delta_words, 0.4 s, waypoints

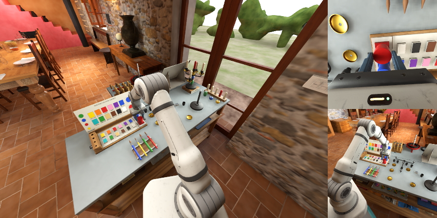R -196 662 598, 0 100 1, -79 1 -62, 47. Base. Camera 745, 0 68 73, 100 0 0

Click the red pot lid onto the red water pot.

R down 6 close 10 B500500500
